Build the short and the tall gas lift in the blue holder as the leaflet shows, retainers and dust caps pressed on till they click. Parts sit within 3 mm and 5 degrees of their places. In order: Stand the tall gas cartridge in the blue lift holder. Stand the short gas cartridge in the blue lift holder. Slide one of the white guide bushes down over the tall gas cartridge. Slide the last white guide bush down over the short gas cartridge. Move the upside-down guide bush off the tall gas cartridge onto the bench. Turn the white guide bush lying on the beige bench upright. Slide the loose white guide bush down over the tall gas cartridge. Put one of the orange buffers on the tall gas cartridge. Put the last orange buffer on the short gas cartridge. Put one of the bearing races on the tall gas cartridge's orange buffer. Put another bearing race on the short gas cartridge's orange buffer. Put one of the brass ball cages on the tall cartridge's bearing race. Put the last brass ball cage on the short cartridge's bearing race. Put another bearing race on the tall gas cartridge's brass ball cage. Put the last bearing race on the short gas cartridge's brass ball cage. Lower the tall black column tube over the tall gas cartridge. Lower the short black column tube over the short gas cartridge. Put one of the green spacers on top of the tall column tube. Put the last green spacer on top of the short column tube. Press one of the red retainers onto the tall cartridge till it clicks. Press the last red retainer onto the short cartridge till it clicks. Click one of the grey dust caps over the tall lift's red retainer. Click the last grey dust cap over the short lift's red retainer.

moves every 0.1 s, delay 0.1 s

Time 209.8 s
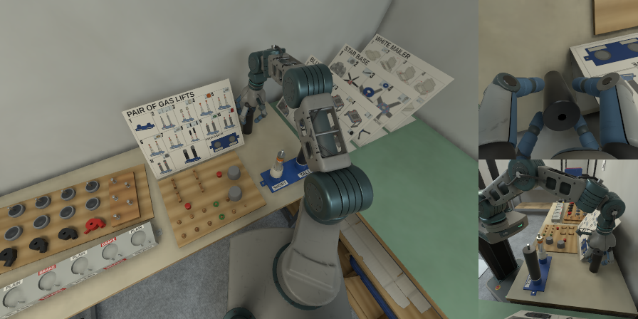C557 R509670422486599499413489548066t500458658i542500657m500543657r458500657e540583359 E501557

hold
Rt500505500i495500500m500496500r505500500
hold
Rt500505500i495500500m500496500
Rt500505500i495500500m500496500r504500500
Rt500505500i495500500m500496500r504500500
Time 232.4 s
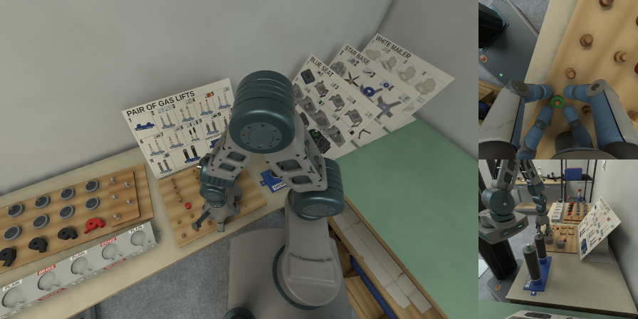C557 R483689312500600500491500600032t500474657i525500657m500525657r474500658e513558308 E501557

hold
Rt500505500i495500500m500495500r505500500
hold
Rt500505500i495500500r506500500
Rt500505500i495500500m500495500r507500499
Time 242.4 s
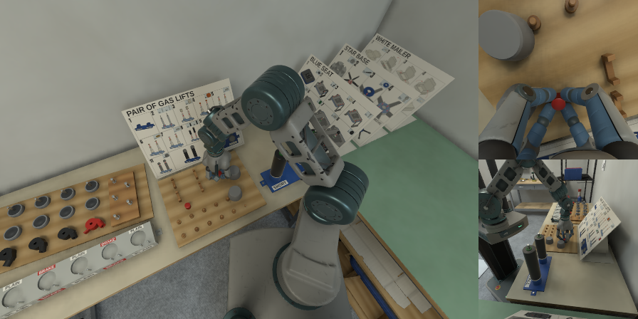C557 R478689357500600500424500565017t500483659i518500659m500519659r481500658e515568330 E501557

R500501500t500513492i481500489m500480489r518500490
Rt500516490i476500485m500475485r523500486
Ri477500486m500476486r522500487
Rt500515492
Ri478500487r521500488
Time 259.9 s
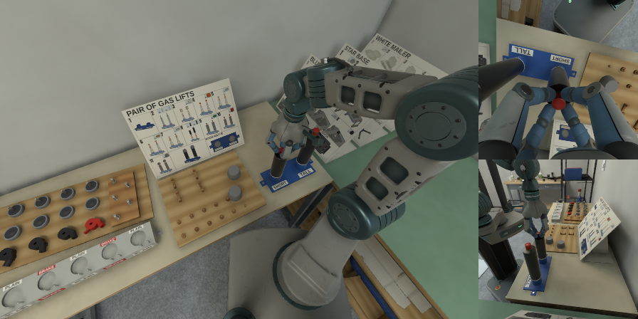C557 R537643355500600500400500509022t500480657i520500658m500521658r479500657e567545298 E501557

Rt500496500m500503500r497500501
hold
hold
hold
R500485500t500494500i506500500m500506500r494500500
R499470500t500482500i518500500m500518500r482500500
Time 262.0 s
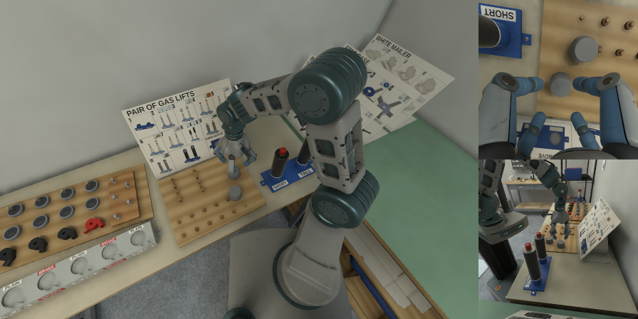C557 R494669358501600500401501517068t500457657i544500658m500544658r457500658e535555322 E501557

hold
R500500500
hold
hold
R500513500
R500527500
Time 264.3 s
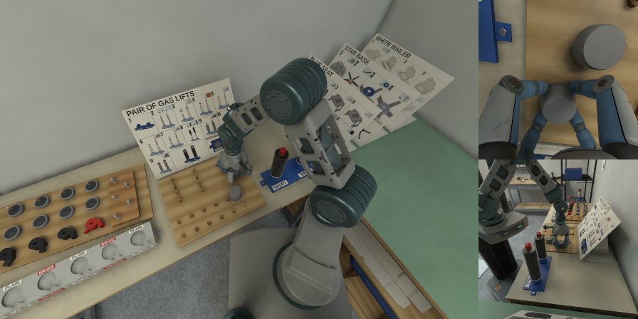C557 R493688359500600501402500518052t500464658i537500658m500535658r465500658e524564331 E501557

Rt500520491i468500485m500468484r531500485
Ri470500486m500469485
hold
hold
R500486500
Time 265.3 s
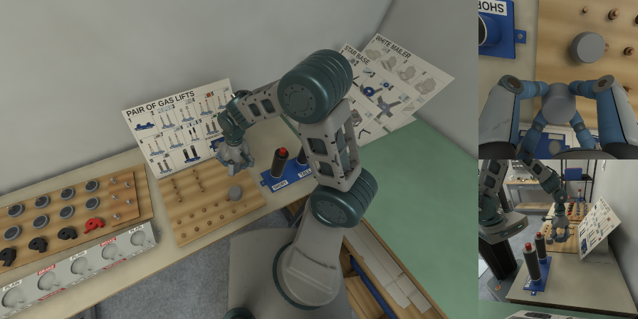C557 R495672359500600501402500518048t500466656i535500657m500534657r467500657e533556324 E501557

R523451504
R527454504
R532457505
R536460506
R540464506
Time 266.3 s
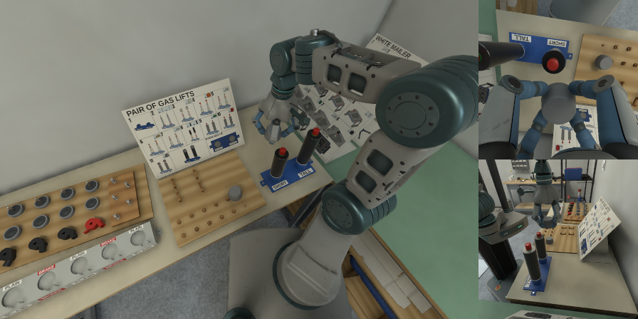C557 R532628365500600501402499518048t500466656i535500657m500534657r467500657e565545301 E501557

R549479508
R550482508e515501494
R550490508
R548499507
R533511506
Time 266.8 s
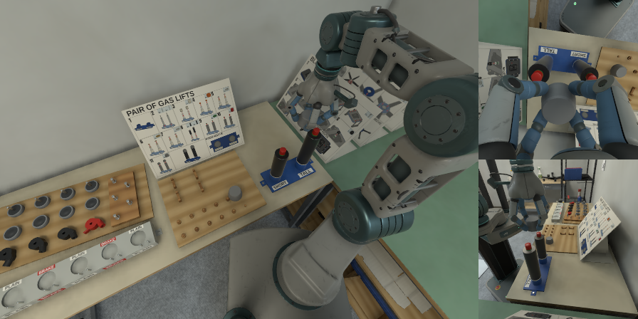C557 R556619369500600501402500518048t500466656i535500657m500534657r467500657e571546298 E501557

R517518503
R506514501
hold
hold
hold
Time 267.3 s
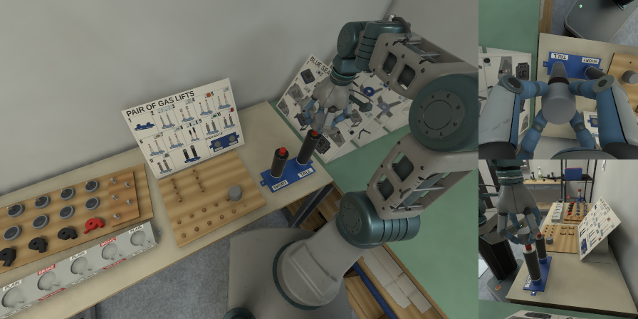C557 R565625370500600500402500518048t500466656i535500657m500534657r467500657e573546299 E501557

hold
R499511500
R499523501
R500526501
R500521501501500500500
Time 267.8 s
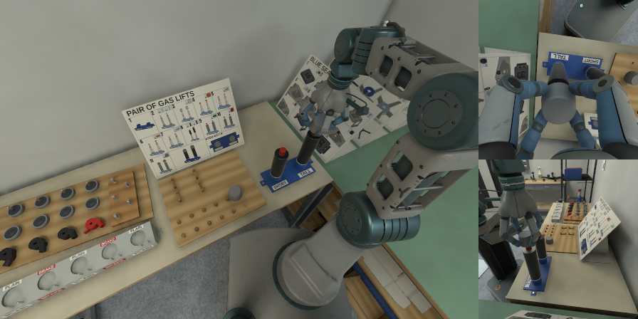C557 R565631370500600500402500518048t500466656i535500657m500534657r467500657e573547301 E501557

R500516499
R501512499
R501510500
R500508500
R500507500
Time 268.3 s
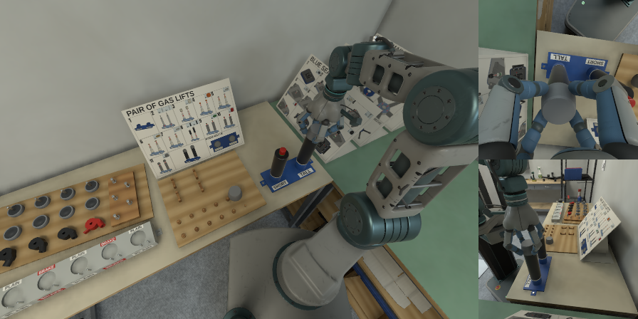C557 R565638371500600501402500518048t500466656i535500657m500534657r467500657e573547303 E501557

hold
hold
R500501500
R500498500
R500497500
hold
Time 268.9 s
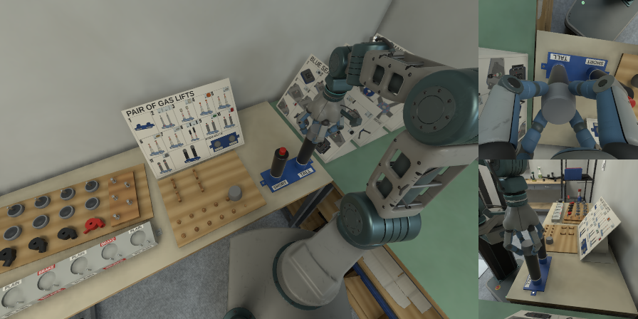C557 R565638370500600501402500518048t500466656i535500657m500533657r467500657e573547302 E501557

hold
Rt500518494m501469485
hold
R500500500
hold
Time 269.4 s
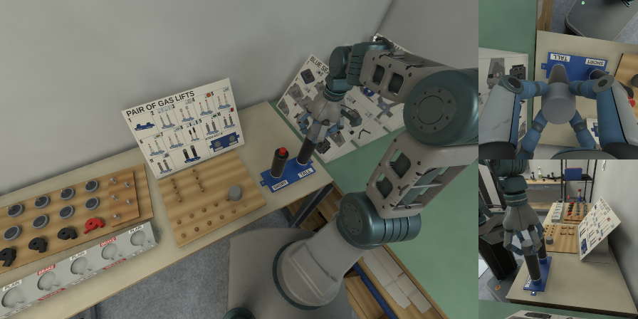C557 R565638370500600501402500518048t500466657i535500657m500533657r467500657e573547302 E501557

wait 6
R500500500t500513495i479500492m501478490r521500491
Rt500504499i494500498m500493498r506500498
Rt500499500i501500500m500501500r499500500
Rt500497500i503500500m500503500r497500500
Rt500495500i505500500m500506500r494500500
Rt500493500i506500500m500507500r492500500
Rt500495500i504500500r494500500
Rm500503500
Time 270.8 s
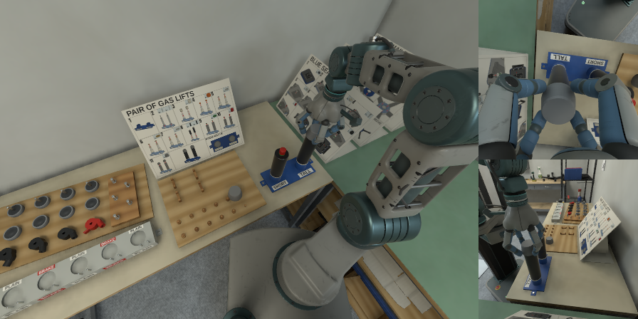C557 R565638370500600501402500518063t500459657i541500657m500541658r460500657e573547302 E501557

hold
Rt500500501
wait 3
R500497500t500499500i501500500m500501500r499500500
R500483500i502500500
R499467500
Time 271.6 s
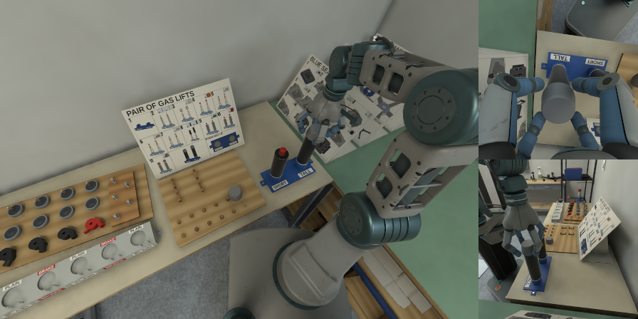C557 R565637370500600501402500518066t500457658i542500657m500543658r458500657e573547302 E501557

R495456497r499500500
R488455494
R473470487
R459488480
R453505477
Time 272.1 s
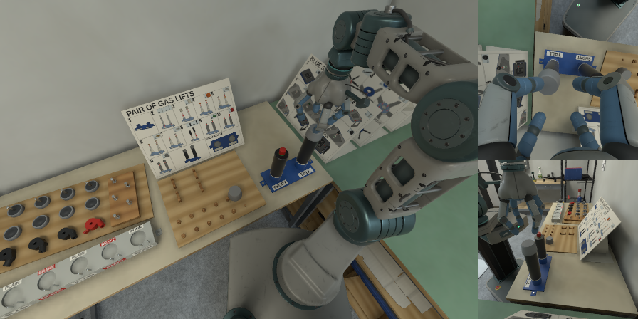C557 R557618366500600502402500518067t500457658i544500657m500543658r457500657e571545296 E501557

R454516478499500500500
R456523478
R457526479
R458528479
R459530480
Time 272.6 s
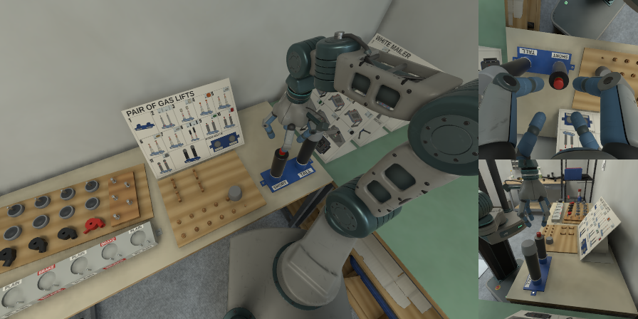C557 R534628355501600501402501518067t500457658i544500657m500543658r457500657e569545293 E501557

R460531480
R460531480
R461532481
R462534481
R463536482
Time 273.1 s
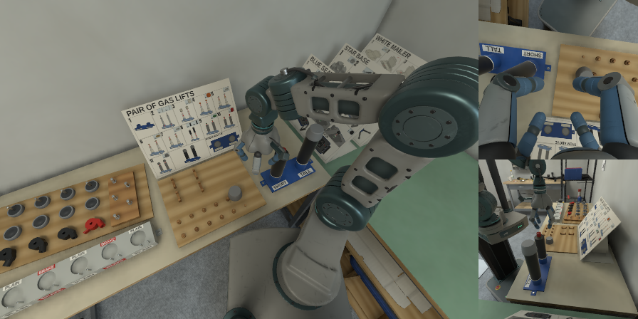C557 R511647343501600501402501518068t500457658i544500657m500543658r457500657e558545302 E501557

R465538483
R469541485
R474542487
R482536491e469511514
R491528496
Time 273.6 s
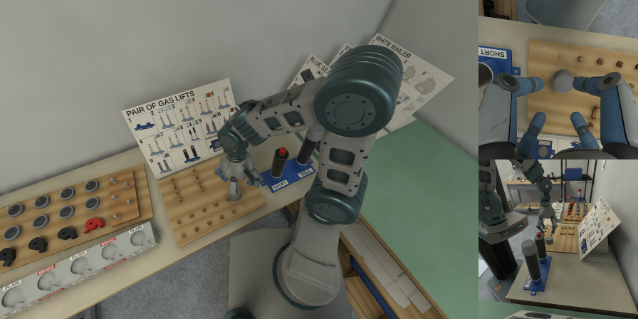C557 R496668335501600501402501518068t500457658i544500657m500543658r457500657e538549311 E501557

R498515499
R499505500
hold
hold
hold
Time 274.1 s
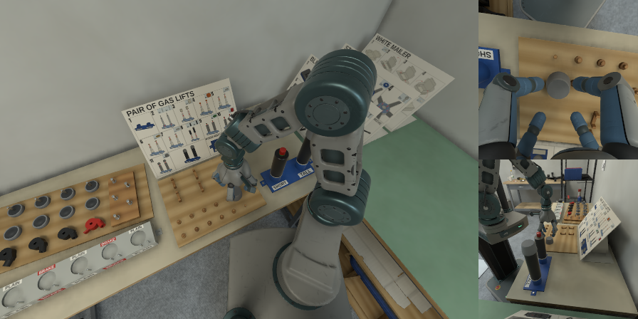C557 R495672335500600501402500518068t500457658i544500657m500543658r457500657e535551313 E501557

R500513500499500500500
R501526500
R501531500499500501500
R501528500
R501523500
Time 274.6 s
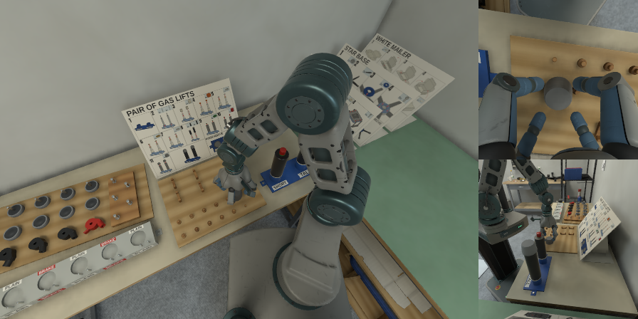C557 R495682335500600499402500518068t500457658i544500657m500543658r457500657e529554317 E501557

R499518500
R499510500
hold
R501500500
hold
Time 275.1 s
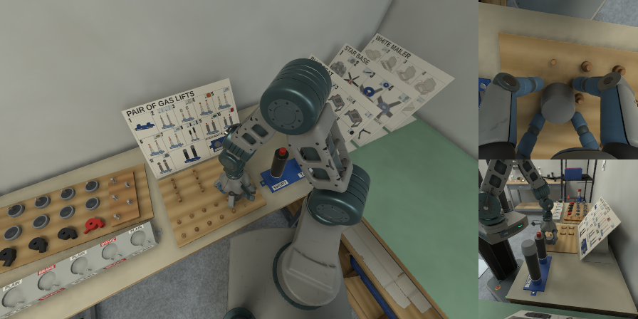C557 R495688335499600499402500518068t500457658i544500657m500543658r457500657e523558320 E501557

hold
Rt500506500i496500500m500495500r505500500
hold
Rt500506500i496500500m500495500
Rt500506500i496500500m500495500r505500500
Rt500506500i496500500m500495500r505500500
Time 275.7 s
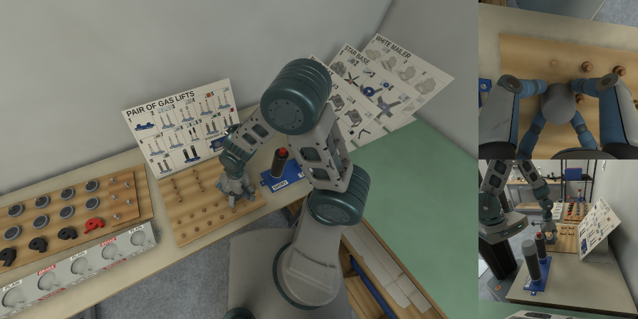C557 R495688335499600500402500518055t500464658i540500657m500538658r462500657e523558320 E501557

Rt500506500i496500500m500495500
Rt500500499i496500500m500499500r505500500
Ri496500500r499500500
Ri496500500r499500500
Rt500506499i495500499m500492498r507500498
Rt500514496i484500494m500480493r520500493
Rt500521492i474500488m500470487r530500487
Rt500521491i471500486m500468485r531500486
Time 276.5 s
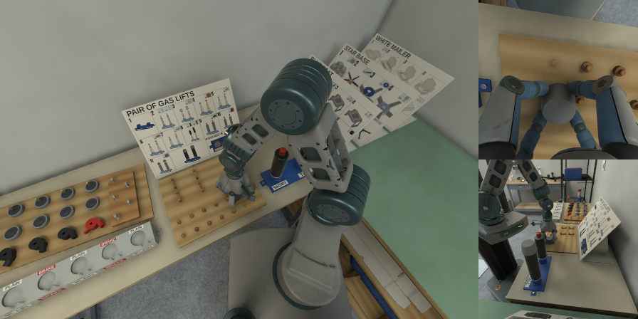C557 R495688335499600500402500518049t500467657i534500657m500535658r466500657e523558320 E501557

Ri472500487r530500486
hold
hold
R500486500
R500470500
R502456501
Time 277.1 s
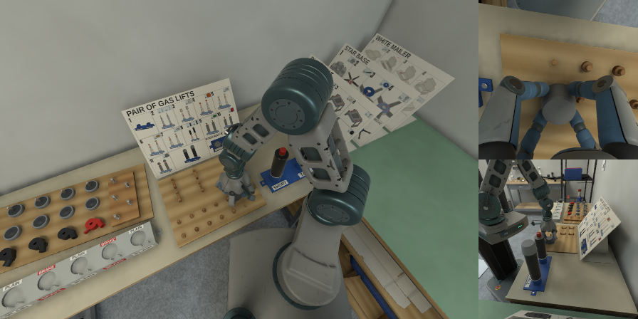C557 R495684335499600500402499518047t500468657i533500657m500534658r467500657e528555317 E501557

R505450502
R510447504
R514448506
R519450509
R524453512
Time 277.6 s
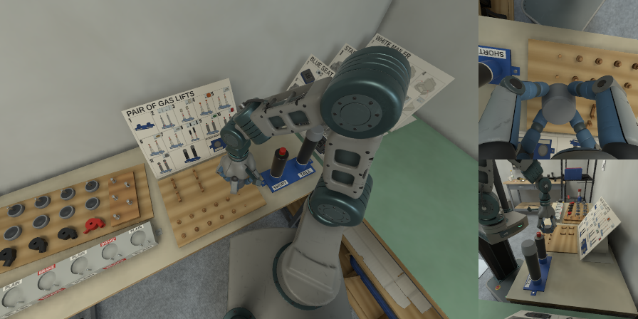C557 R499658337499600500402499518047t500468657i533500657m500534658r467500657e549546306 E501557

R531457515
R537463517
R541469519
R544474521
R546479522
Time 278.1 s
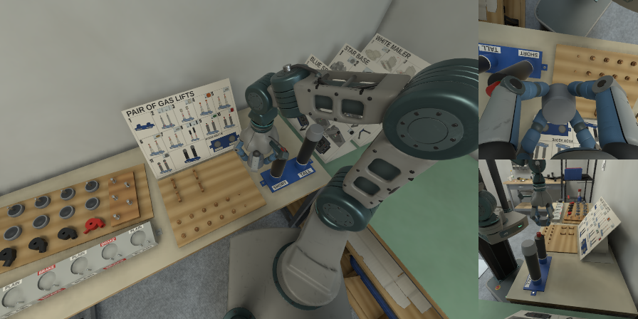C557 R517638346499600500402499518047t500468657i533500657m500534658r467500657e565545297 E501557

R546483522
R538493518
R527503513
R514506507
hold
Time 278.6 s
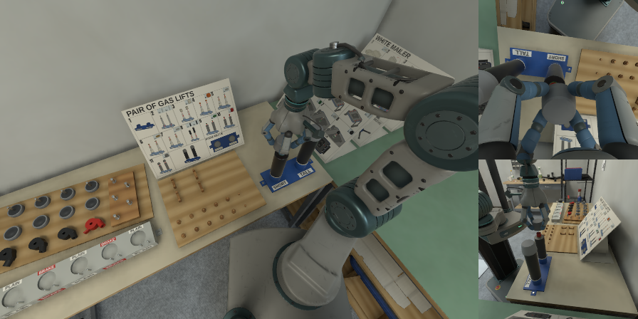C557 R535633355499600499402499518047t500468657i533500657m500534658r467500657e568545295 E501557

hold
hold
R500500500
R500506500
R499517499
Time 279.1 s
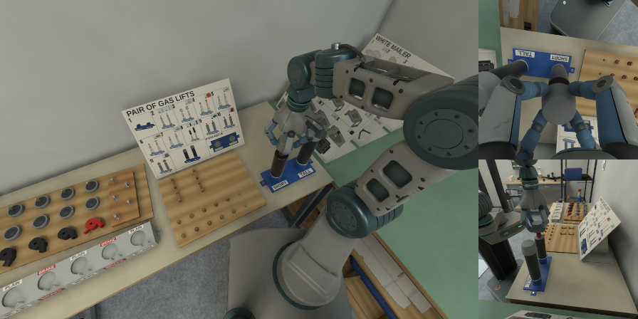C557 R537634355499600500402500518047t500468657i533500657m500534658r467500657e568545295 E501557

R499523499
R499522499
R500518499
R500514500
R500510500
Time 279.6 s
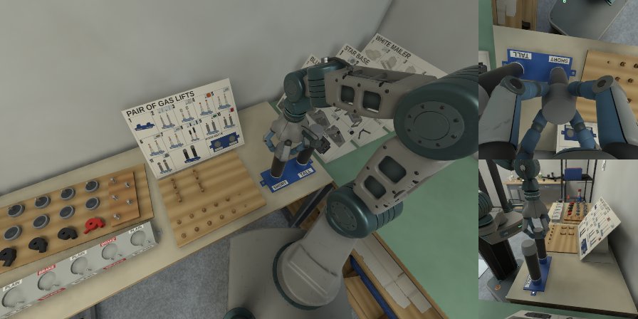C557 R537644355500600499402500518047t500468657i533500657m500534658r467500657e566545298 E501557

R500509500
R501507500
hold
hold
R500501500
R500497500
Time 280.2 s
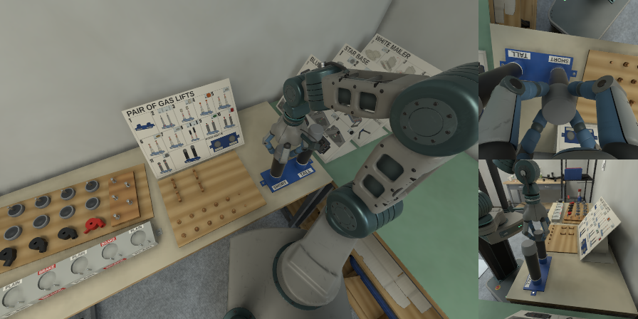C557 R537647355499600500402499518047t500468657i533500657m500534657r467500657e566545300 E501557

hold
R500497500
hold
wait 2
R500500500
hold
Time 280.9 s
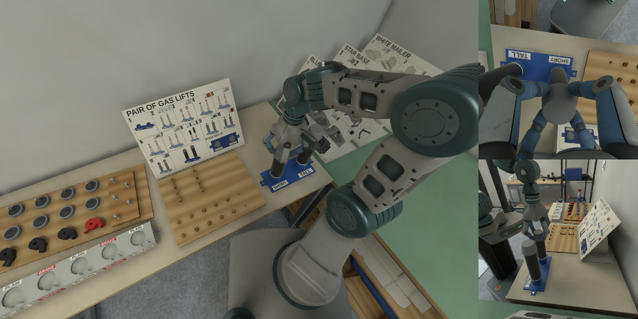C557 R537646355499600500402500518047t500468657i533500657m500534657r467500657e566545299 E501557

hold
hold
R500500500
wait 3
Rt500515494i480500492m500478491r522500491
Rt500504499i494500498m500493498r506500498
Rt500499500i501500500m500501500r499500500
Rt500497500i503500500m500503500r497500500
Rt500495500i505500500m500505500r495500500
Rt500492500i508500500m500507500r493500500
Rm500505500
Rt500496500i503500500r497500500
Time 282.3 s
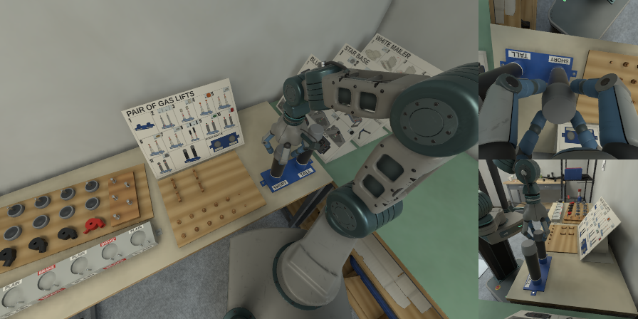C557 R537646355499600500402500518062t500460657i540500657m500541658r460500657e566545299 E501557

Rt500499500
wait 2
R500482500
R499464500
R496455497
R492455495
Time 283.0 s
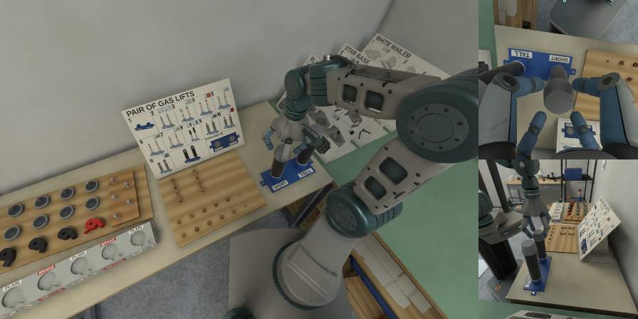C557 R536637355499600500402499518066t500458657i542500657m500542658r458500657e568545294 E501557

R488460494
R486469493
R490483495
hold
hold
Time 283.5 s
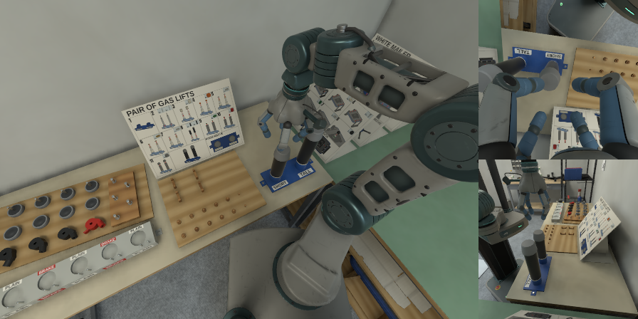C557 R531621352499600500402499518066t500458657i542500657m500542658r458500657e569545291 E501557

hold
hold
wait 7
R500499500
hold
hold
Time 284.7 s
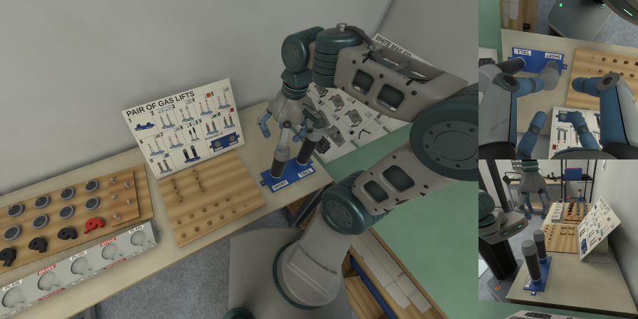C557 R531621352499600500402500518066t500458657i542500657m500542658r458500657e569545291 E501557

hold
hold
hold
hold
hold
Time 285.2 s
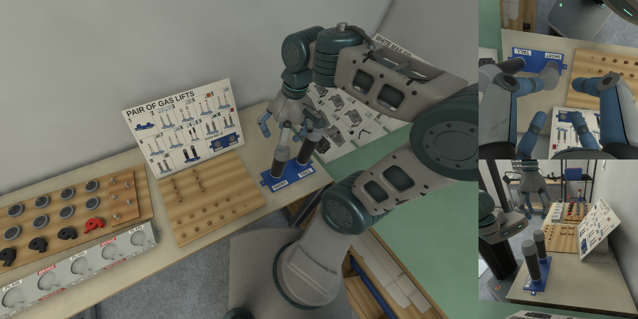C557 R531621352499600500402500518066t500458657i542500657m500542658r458500657e569545291 E501557

done
